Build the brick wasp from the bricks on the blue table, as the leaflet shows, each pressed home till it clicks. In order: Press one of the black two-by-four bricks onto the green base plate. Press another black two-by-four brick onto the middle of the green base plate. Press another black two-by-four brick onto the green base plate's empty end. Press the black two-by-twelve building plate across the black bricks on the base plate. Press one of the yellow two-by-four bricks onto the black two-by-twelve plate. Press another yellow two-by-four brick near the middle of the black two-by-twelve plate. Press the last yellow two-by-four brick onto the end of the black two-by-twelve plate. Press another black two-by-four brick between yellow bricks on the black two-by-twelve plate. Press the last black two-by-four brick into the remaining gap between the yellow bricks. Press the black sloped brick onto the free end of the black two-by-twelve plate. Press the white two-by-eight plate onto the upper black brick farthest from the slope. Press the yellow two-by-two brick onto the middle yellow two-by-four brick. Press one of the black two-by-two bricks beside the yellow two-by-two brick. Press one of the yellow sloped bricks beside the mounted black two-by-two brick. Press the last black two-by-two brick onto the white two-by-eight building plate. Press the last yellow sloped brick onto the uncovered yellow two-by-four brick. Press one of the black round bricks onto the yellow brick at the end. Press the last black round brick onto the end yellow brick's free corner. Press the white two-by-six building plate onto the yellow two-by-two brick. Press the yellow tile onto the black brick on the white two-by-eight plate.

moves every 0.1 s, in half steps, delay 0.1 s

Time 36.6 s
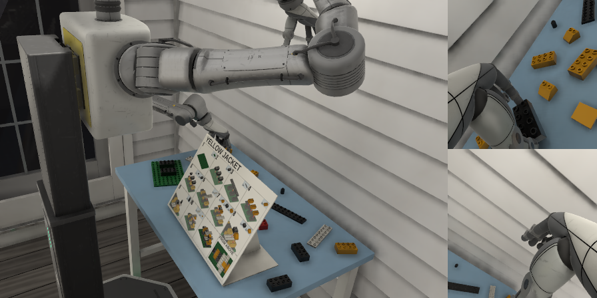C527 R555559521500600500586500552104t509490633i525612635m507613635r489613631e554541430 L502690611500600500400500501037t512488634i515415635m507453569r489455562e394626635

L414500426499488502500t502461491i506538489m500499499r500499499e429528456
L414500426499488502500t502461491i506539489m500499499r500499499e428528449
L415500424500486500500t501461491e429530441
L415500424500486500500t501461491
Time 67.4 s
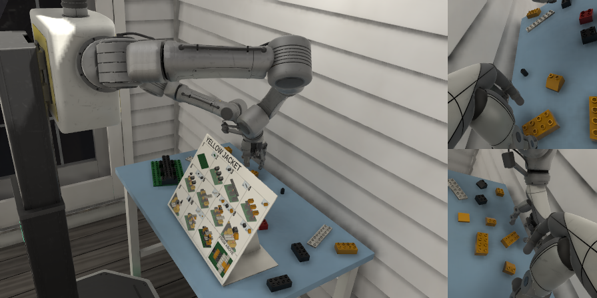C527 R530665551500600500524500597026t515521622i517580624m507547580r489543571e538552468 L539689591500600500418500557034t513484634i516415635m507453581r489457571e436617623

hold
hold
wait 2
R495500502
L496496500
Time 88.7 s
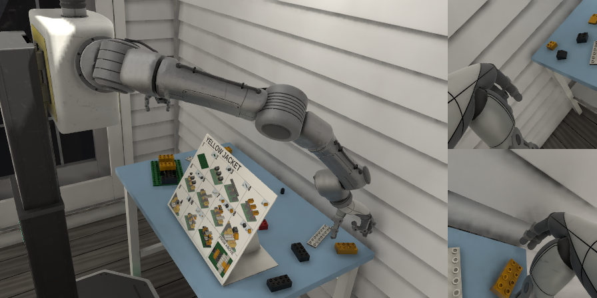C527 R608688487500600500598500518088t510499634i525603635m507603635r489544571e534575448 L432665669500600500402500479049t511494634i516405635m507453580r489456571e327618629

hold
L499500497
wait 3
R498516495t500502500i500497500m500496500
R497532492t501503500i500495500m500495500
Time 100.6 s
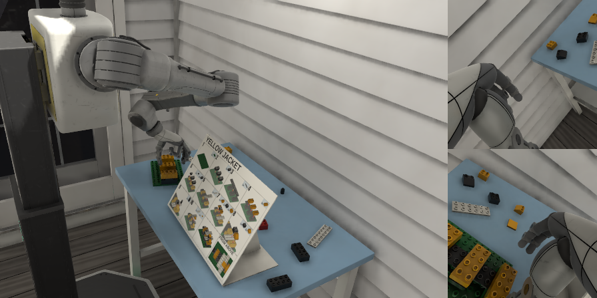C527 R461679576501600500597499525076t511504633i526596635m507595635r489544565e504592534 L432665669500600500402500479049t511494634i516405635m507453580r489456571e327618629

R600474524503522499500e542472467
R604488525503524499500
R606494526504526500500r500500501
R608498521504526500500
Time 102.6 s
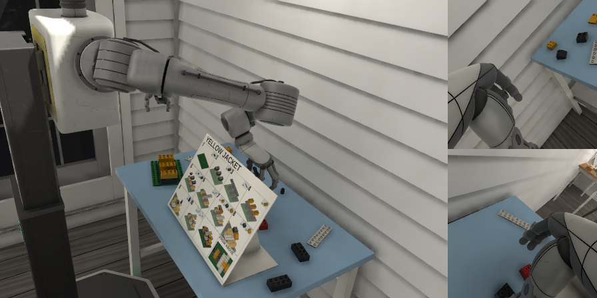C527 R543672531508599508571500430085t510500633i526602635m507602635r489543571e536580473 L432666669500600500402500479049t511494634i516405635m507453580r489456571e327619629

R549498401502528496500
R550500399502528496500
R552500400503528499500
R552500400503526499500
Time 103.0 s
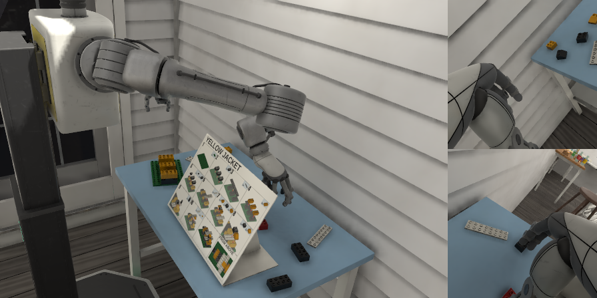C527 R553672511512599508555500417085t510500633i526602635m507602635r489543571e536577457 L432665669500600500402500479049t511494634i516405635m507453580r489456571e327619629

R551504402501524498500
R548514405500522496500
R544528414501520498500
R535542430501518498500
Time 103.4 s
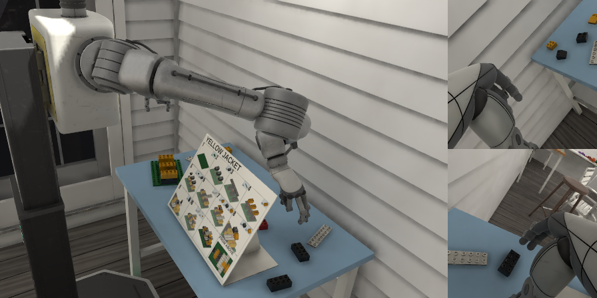C527 R564674491515599506540500408085t510500633i526602635m507602635r489543571e533575444 L432665669500600500402500479049t511494634i516405635m507453580r489456571e327619629

R524554452501514498500
R511554472499510497500
R503546488499506497500
R500532496
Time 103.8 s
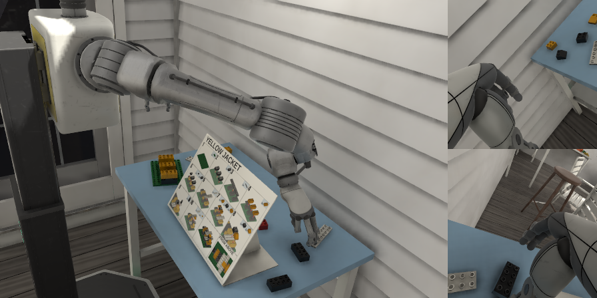C527 R570684480516599505530500405085t510500633i526602635m507602635r489543571e532580441 L432665669500600500402500479049t511494634i516405635m507453580r489456571e327619629

R498516499
R498504499
R498500499
hold
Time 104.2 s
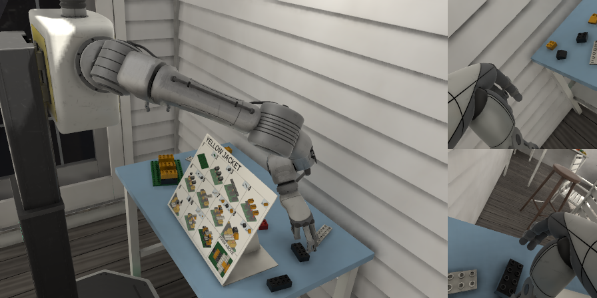C527 R570689480517598505529500404085t510500633i526602635m507602635r489543571e531583442 L432665669500600500402500479049t511494634i516405635m507453580r489456571e327619629

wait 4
R497498501
hold
hold
hold
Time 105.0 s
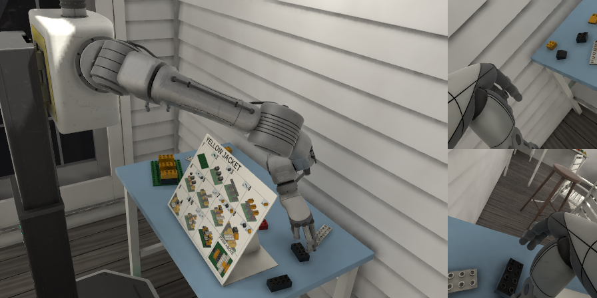C527 R570689480517598505529500404085t510500633i526602635m507602635r489543571e531584442 L432665669500600500402500479049t511494634i516405635m507453580r489456571e327619629

R500516496t501505500i500496500m500496500
R500534494t501507500i500495500m500495500
R498544495t501507500i500495500m500495500
R500542496t501506500i500494500m500495500
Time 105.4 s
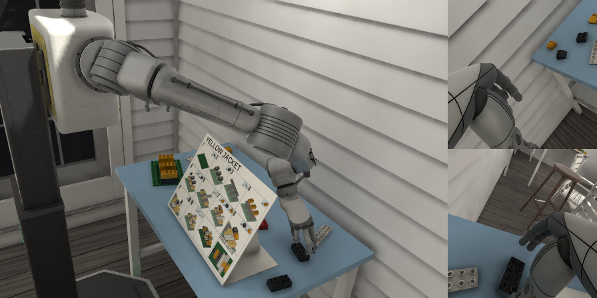C527 R570692480517598505529500404078t511505633i526598635m507599635r489543571e531586443 L432665669500600500402500479049t511494634i516405635m507453580r489456571e327619629

R499534497t501506501i500495500m500495500
R499524497t501506501i500495500m500495500
R498512499i500495500m500495500
Rt501503500i500495500m500495500
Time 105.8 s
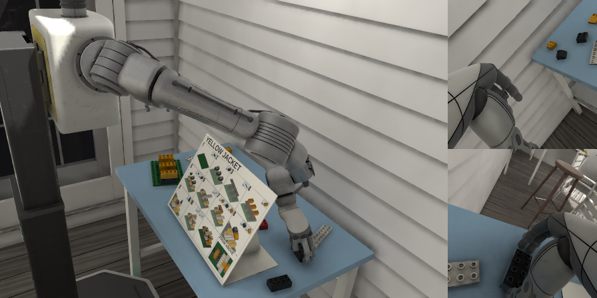C527 R570700479517599505529499404064t512512634i526592635m507593635r489543571e530591446 L432665669500600500402500479049t511494634i516405635m507453580r489456571e327619629

Rt500498500i500499500m500499500
Rt501513499i499494500m500494499r500501499
Rt502529495i499487499m500488498r500500497
R498496499t503540490i498481498m500482496r500500497
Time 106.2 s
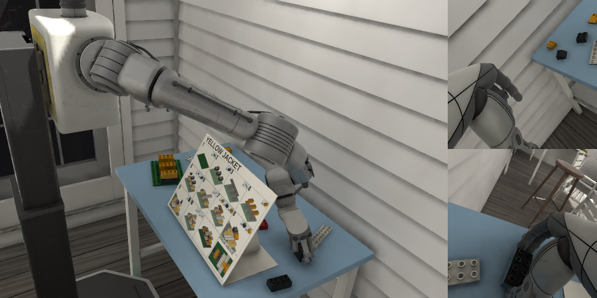C527 R570700479517598505529500404061t512513634i526589635m507590635r489543571e530591446 L432665669500600500402500479049t511494634i516405635m507453580r489456571e327619629

R498478499t503538491r500500497
R498456499502498501500t503539490i498478497m499479495r500500497
R497434503502494501500t503539490r500500497
R493420506500490500500t503539489r500500497
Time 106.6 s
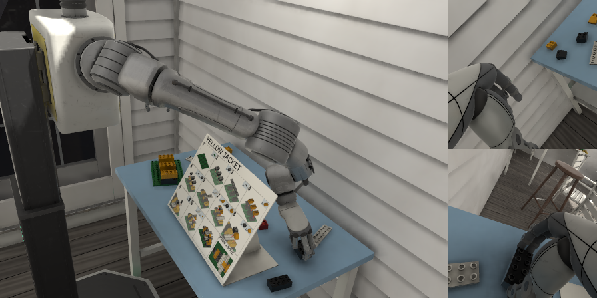C527 R570696480517598505530500404058t513515634i526589635m507589635r489544567e530588444 L432665669500600500402500479049t511494634i516405635m507453580r489456571e327619629

R486410524500486500500t503540489r500501497
R475412544500482500500t503540489r500501497
R464430567500480500500t503539489
R455452583500480500500t503539489r500501498
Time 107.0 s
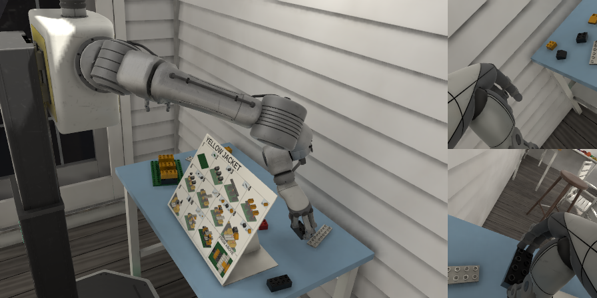C527 R567679484516598507538500408057t513515634i526588635m507589635r489544563e532577440 L432665669500600500402500479049t511494634i516405635m507453580r489456571e327619629

R449476593499478502500t503539489
R447490597499478502500t503539489r500501499
R445498596500476500500t503539489r500502499
R446498595500476500500t503539489
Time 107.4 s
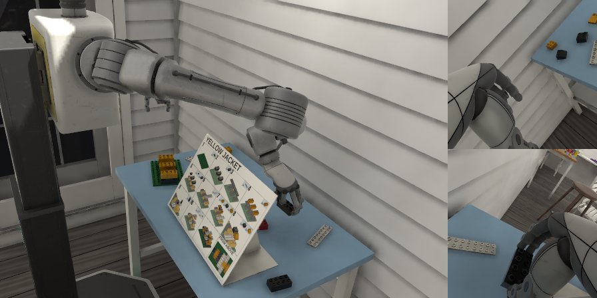C527 R558673503515598509552500415057t513515634i526588635m507589635r489545561e535576450 L432665669500600500402500479049t511494634i516405635m507453580r489456571e327619629

R446498595500474500500t503539489
R448498595502474501500t503539489
R448498595502474501500t503539489
R448498595500472500500t503539489
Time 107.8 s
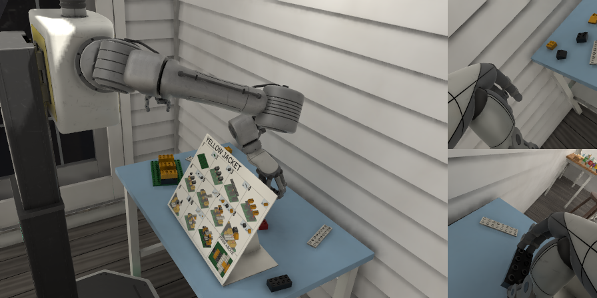C527 R547672523513598512567500425057t513515634i526588635m507589635r489547560e536580465 L432665669500600500402500479049t511494634i516405635m507453580r489456571e327619629

R446500595500472500500t503539489
R446500595502472501500t503539489
R447498593502472501500t503539489
R449498594503472499500t503539489
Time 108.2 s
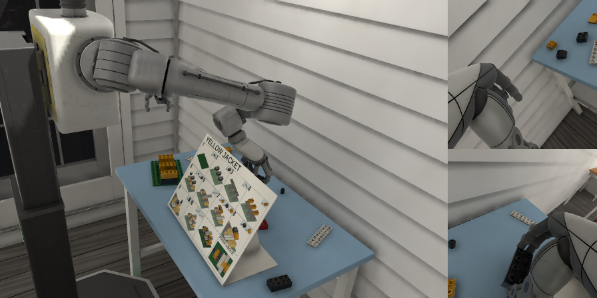C527 R536673543510599514580500440057t513515634i526588635m507589635r489547560e534582481 L432666669500600500402500479049t511494634i516405635m507453580r489456571e327619629

R449498594501472498500t503539489
R448498595500472500500t503539489
R446496595502472501500t503539489
R443498591502472501500t503539489
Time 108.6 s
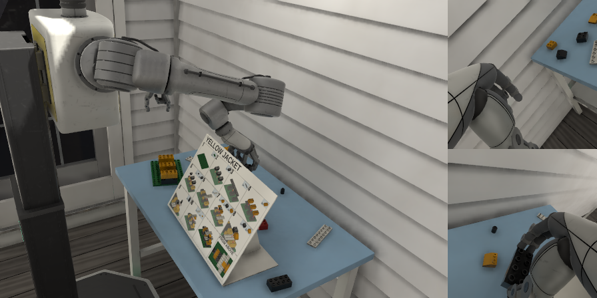C527 R525673563508599515590500457057t513515634i526588635m507589635r489547560e530584498 L432665669500600500402500479049t511494634i516405635m507453580r489456571e327619629

R437498584502472501500t503539489
R427498578502472501500t503539489
R417498565503472499500t503539489
R408498555503474499500t503539489e459514559
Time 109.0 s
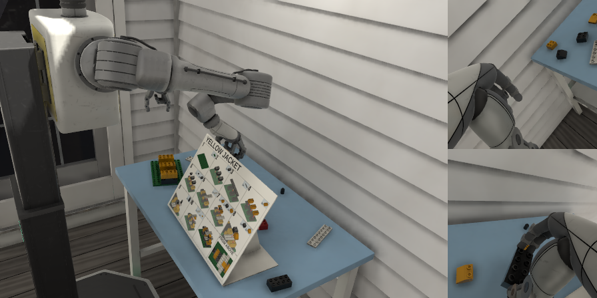C527 R512673582504599516597500476057t513515634i526588635m507589635r489547560e523585513 L432665669500600500402500479049t511494634i516405635m507453580r489456571e327619629

R401498541500474500500t502539489e459516552
R395498530500476500500t502539489
R392498521502476501500t502539489
R391498513502478501500t502539489
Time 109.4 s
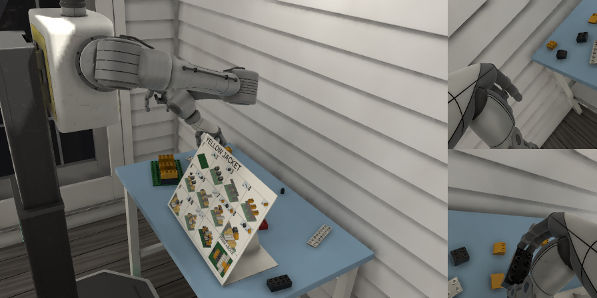C527 R492673592501599517600500494057t513515634i526588635m507589635r489547560e515587525 L432666669500600500402500479049t511494634i516405635m507453580r489456571e327618629

R391500512502478501500t502539490
R391502512500478500500t502539490
R396508511500480500500t502539489
R403516510500484500500t502539489e445542529
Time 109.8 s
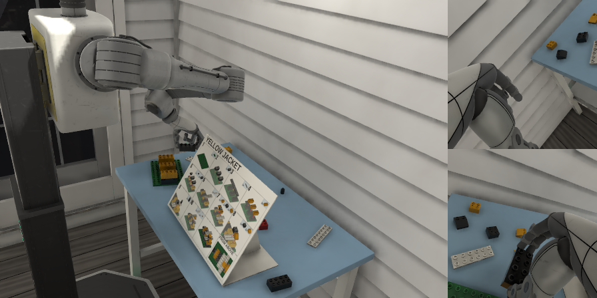C527 R470673595498598518600500510057t513515634i526588635m507589635r489547560e505589534 L432665669500600500402500479049t511494634i516405635m507453580r489456571e327618629

R421528509499486502500t502539489e452568506
R442538504499490502500t502539489e461580489
R470540500502492501500t502539489e472572478
R487536499t502539489e482560475
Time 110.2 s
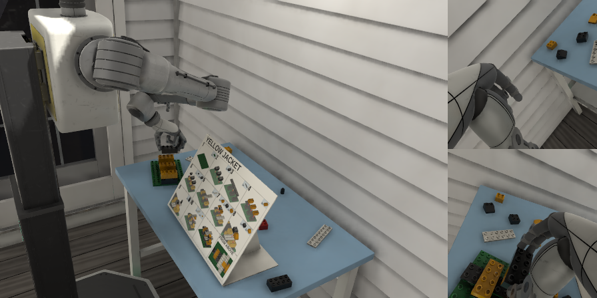C527 R453678597496599516598500520057t513515634i526588635m507589635r489547560e496600537 L432666669500600500402500479049t511494634i516405635m507453580r489456571e327619629

R496524498t502539489e489542478
R499512497t502539489e493528484
Rt502539489e497512492
Rt502539489
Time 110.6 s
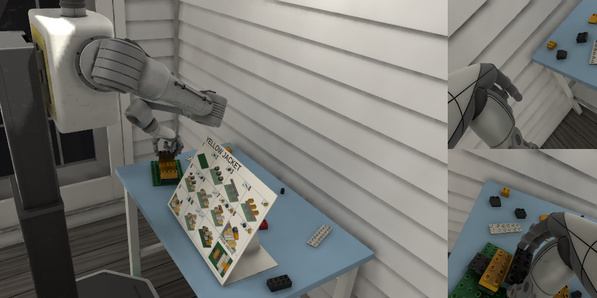C527 R451684598496598517598500522057t513515634i526588635m507589635r489547560e493610533 L432665669500600500402500479049t511494634i516405635m507453580r489456571e327619629

Rt502539489
Rt502539489
Rt502539489
R499498497t502539489
Rt502539489
R500498496t502539490i499479497
Rt502539490
Rt502539489
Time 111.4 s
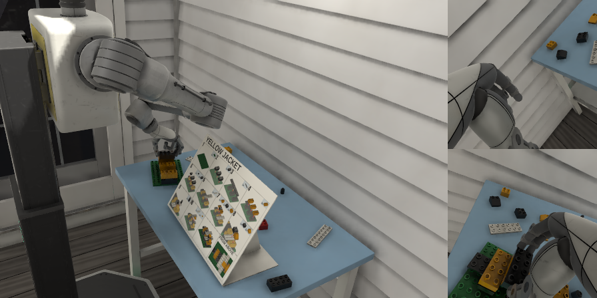C527 R451684597496598517598500522057t513515634i526588636m507589635r489547560e493610532 L432665669500600500402500479049t511494634i516405635m507453580r489456571e327618629

Rt502539489
Rt502539489
R498502499493502497500t502539489
R497510501481504494500t502539489
R497514503477504493500t502539489
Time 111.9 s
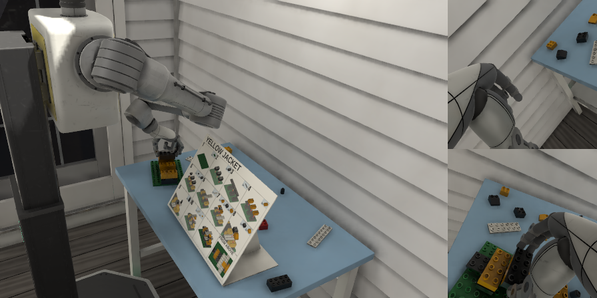C527 R451685597497599514598500521057t513515634i527588636m507589635r489547560e493610533 L432665669500600500402500479049t511494634i516405635m507453580r489456571e327618629

R497512501484502496500t502539489
R499508497493500497500t502539489
R500506496t502539489
R501502498t502539489
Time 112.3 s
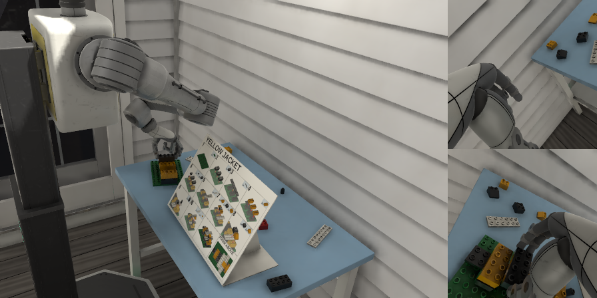C527 R451687597501600504598499520057t513515634i527588636m507589635r489547560e487610536 L432666669500600500402500479049t511494634i516405635m507453580r489456571e327618629

R499500502t502539489
R498498504502500501500t502539489
R497500501504500502500t502539489
R500504496508500501500t502539489
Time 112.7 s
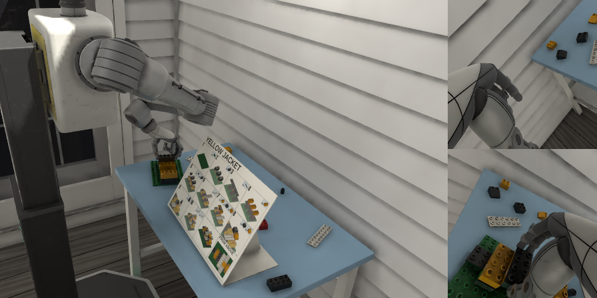C527 R451688598500600504598499520057t513515634i527588636m507589635r489547560e487610537 L432665669500600500402500479049t511494634i516405635m507453580r489456571e328619629

R501508492514500503500t502539489
R501510492516500504500t502539489e514518477
R501510492516500504500t502539489e510528471
R500510494512500503500t502539489e504528474
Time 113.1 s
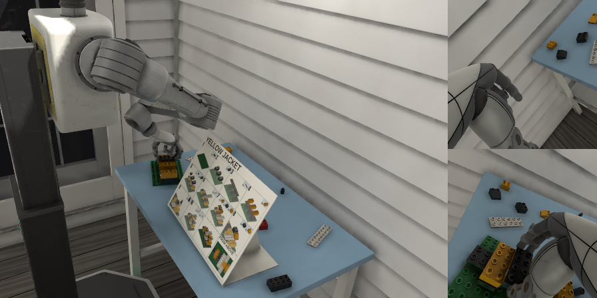C527 R451690598498599513598499520057t513515634i527588636m507589635r489547560e489612534 L432666669500600500402500479049t511494634i516405635m507453580r489456571e327619629

R500508496t502539489e499522482
R497504497t502539489e496516490
R497502497t502539489
R497502497t502539489
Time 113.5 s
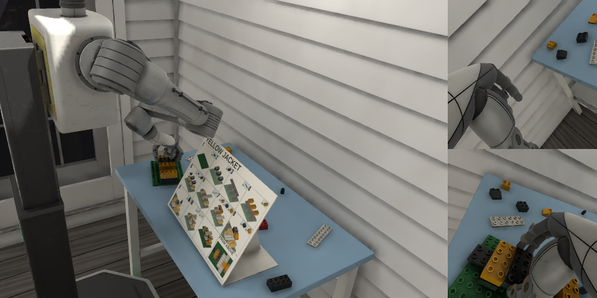C527 R451691597497599517598500520057t513515634i527588636m507589635r489547560e490617529 L432665669500600500402500479049t511494634i516405635m507453580r489456571e327619629

R499506497t502539490
R499510497t502539490
R501518498t502539490
R501520498t502539490
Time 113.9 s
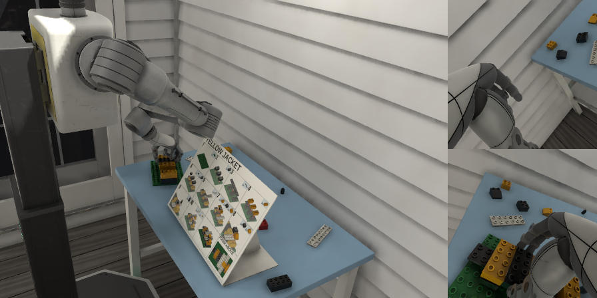C527 R451692597497599517598499520057t513515634i527588635m507589635r489547560e489617529 L432665669500600500402500479049t511494634i516405635m507453580r489456571e327619629

Rt504539490i497479497
R501512498500500500500t504539490
R501506498t504539490
R501504498t504539490
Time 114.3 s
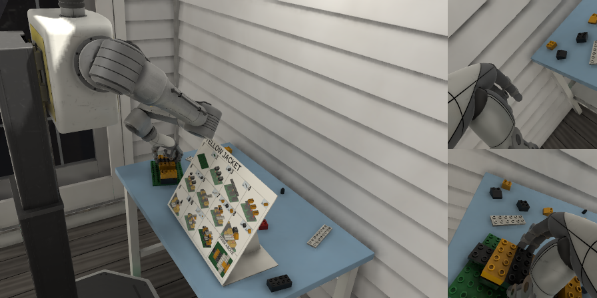C527 R451693597497598517598499520057t513515634i526588635m507589635r489547560e489617529 L432665669500600500402500479049t511494634i516405635m507453580r489456571e328619629

Rt504539490
Rt504539490
Rt504539490
Rt504539490
R499502497t501521497i499489499m500490498
R499500497t500501500i500499500m500499500
R499498497t500499500i500501500m500501500
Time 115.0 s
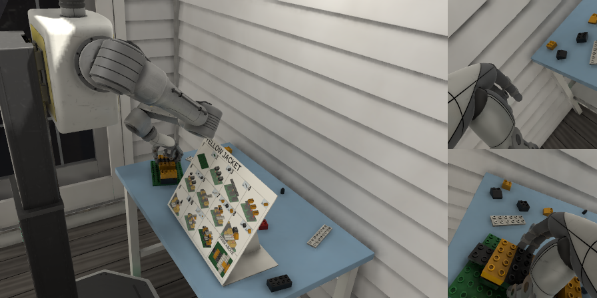C527 R451692597497598517598499520058t513515634i526588635m507589635r489547560e489617529 L432665669500600500402500479049t511494634i516405635m507453580r489456571e328619629

R499494497
R499484497t500500499i500501500
R499470497i500501500m500501500
R501456498t499496500i500505500m500505500
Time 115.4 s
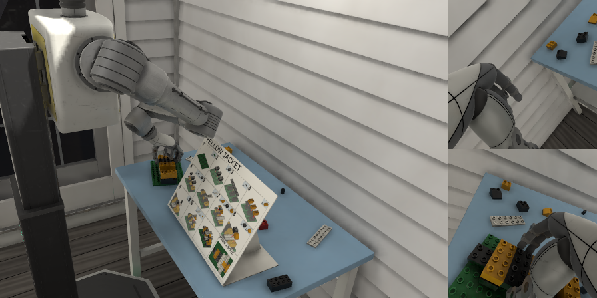C527 R451691597497598517598499520062t512512634i526590635m507590635r489547560e490617530 L432665669500600500402500479049t511494634i516405635m507453580r489456571e327619629

R502450496t499492500i500508500m500508500r500498505
R499458497t498491500i500509500m500509500e509486504
R499476497t499495500i500505500m500505500r500499506
Ri500501500m500501500r500499506
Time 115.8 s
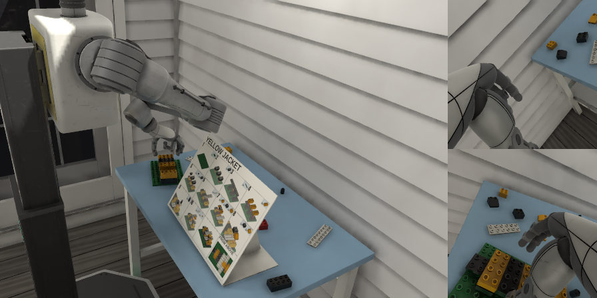C527 R451683597497598517598499520076t511506633i526598636m507598635r489545564e492613531 L432665669500600500402500479049t511494634i516405635m507453580r489456571e327619629

Ri500498500r500499505
Rm500498500r500499504
Rr500499502
Re501504503 L499496497e502504505
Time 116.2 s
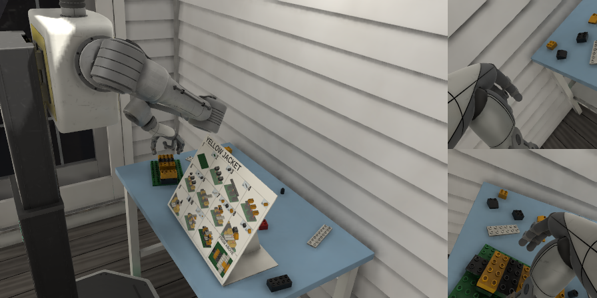C527 R451682597497598517598499520079t511504634i526598636m507599635r489544570e492613531 L432665669500600500402500479049t511494634i516405635m507453580r489456571e327619629

Re503510503 Le501508509
R499496497e504516506 Le500514511
Re506518507 Le499516513
Re508520507 Le500520515
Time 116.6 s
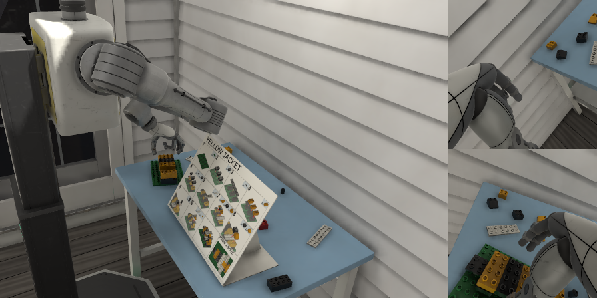C527 R451682597497598517598499520078t511504634i526598636m507598635r489543571e493614531 L432665669500600500402500479049t511494634i516405635m507453580r489456571e327620630

R501498498e508522507 Le500522515
Re508522507 Le500522515
Re506522507 Le500518515
R499500497e505518509 Le501518513
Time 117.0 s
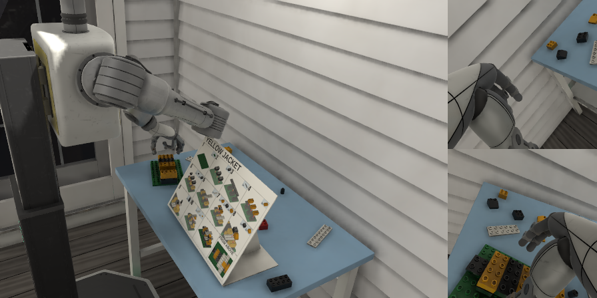C527 R451682597497598517598499520078t511504634i526598636m507598635r489543571e495619532 L432665669500600500402500479049t511494634i516405635m507453580r489456571e326624632

Re503514508 Le502514512
L501498498
Re499508502 L499500497e502506505
hold
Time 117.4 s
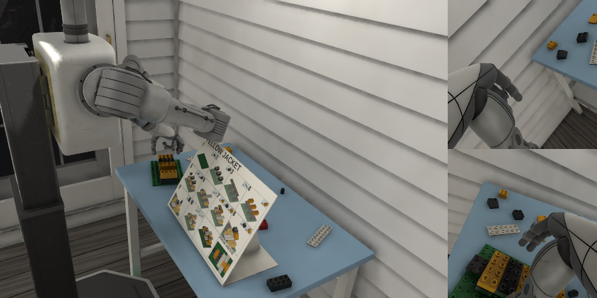C527 R451682597497598517598499520078t511504634i526598636m507598635r489543571e496622533 L432665669500600500402500479049t511494634i516405635m507453580r489456571e326627634

hold
hold
hold
R501478498500496500500t500499500i500501500m500501500e509472510
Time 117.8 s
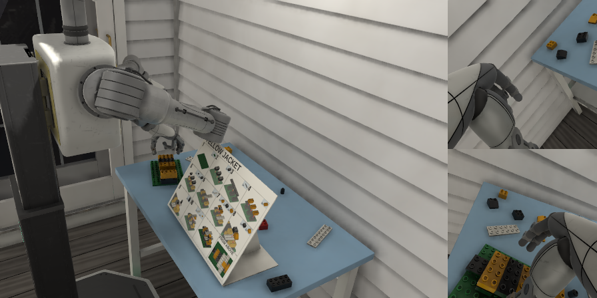C527 R451682597497598517598499520078t511504634i526598636m507598635r489543571e496623533 L432665669500600500402500479049t511494634i516405635m507453580r489456571e326628634

R501452498499492502500t499496500i500505500m500505500e519440521
R502426501498484504500t499495500e532402528
R501412503497478503500e537372530
R505396504496470505500e538346524
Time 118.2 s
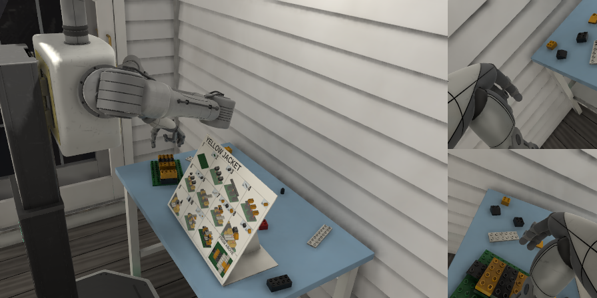C527 R451671598495599516596501527087t510499634i526603636m507602635r489543571e500612537 L432666669500600500402500479049t511494634i516405635m507453580r489456571e326628634

R505386504495468507500e537338511
R504382502495472507500e532364496
R501382498496478505500e522402488
R505382489497484503500
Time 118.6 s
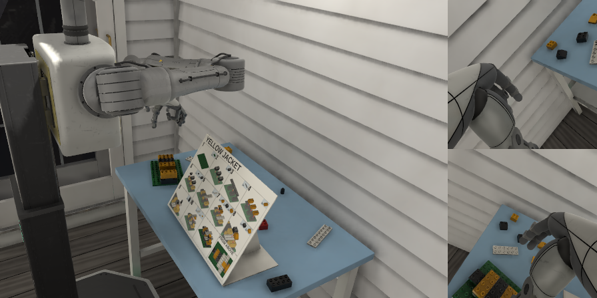C527 R452649599489599512589505546088t510499634i526603636m507603635r489543571e507581539 L432666669500600500402500479049t511494634i516405635m507453580r489456571e326628634

R513386479497490503500
R526400459498492504500
R538418438499494502500
R551442417497494501500
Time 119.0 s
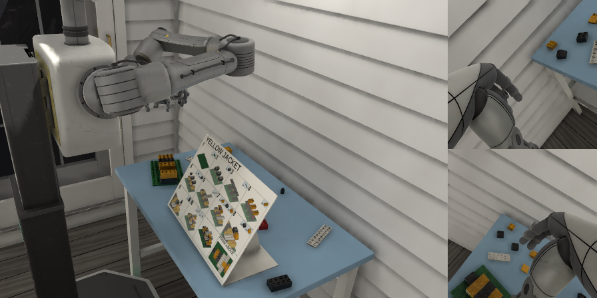C527 R455627593486599510585507552088t510499634i526603636m507603635r489543571e513566533 L432666669500600500402500479049t511494634i516405635m507453580r489456571e326628634

R560464406497496503500e562486407
R564482401495496502500e565498395
R566492402496496500500e559502388
R566498402496496500500
